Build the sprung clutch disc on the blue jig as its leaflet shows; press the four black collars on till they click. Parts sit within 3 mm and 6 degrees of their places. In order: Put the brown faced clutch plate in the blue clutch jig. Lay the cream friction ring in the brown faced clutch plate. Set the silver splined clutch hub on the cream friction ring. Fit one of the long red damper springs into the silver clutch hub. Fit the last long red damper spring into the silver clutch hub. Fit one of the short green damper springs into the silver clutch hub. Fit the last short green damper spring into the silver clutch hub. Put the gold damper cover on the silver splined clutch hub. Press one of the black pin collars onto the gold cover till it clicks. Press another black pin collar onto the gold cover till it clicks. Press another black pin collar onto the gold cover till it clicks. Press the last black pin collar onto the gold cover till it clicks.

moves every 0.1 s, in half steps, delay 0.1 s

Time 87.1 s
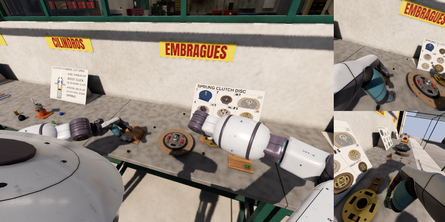C535 R563657395511594534595501467010t521537653i523579655m508555581e606594304 L443649407571571500501499400027t521474653i522409655m509445593e301620329

R394484557480500509500e409416606
R395486559480500509500e398406598
R395486559480500506500e388410592
R395484559481500508500e383412581
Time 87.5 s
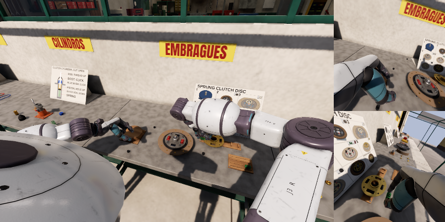C535 R541655406506598520594501467010t521537653i523579655m508555581e588580325 L443649407571571500501499400027t521474653i522409655m509445593e301621329

R396486556480500509500e371418576
R399484557481500508500e375442567
R406490553483500507500e380464560
R428512539487498505500e406482544
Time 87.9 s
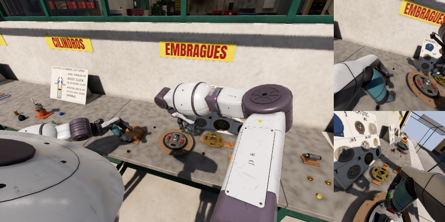C535 R520652417502600507594500466010t521537653i523579655m508555581e563564341 L443649407571571500501499400027t521474653i522409655m509445593e301620329

R457528525493498504500e443502529
R484538509e477518517
R499534503
R502520499501500502500
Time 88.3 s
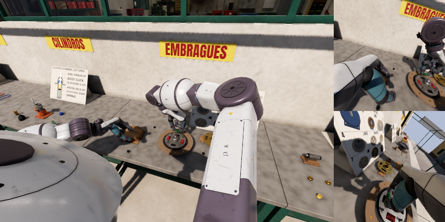C535 R509656422500600500594500467010t521537653i523579655m508555581e549564348 L442649407571571500501499400027t521474653i522409655m509445593e301620329

hold
R497500499500500500500
hold
hold
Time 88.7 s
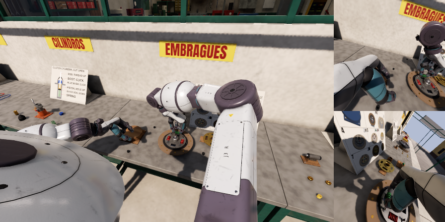C535 R510659422499600500594501467010t521537653i523579655m508555581e549565348 L443649407571571500501499400027t521474653i522409655m509445593e301620329

hold
hold
hold
R502504499
R503510501499502498500
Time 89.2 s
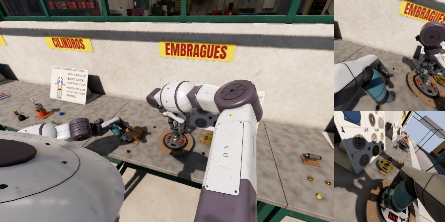C535 R510659422499600500594501467010t521537653i523579655m508555581e549565348 L443649407571571500501499400027t521474653i522409655m509445593e301620329

R504514500
R502512499
R500510500
R500508500
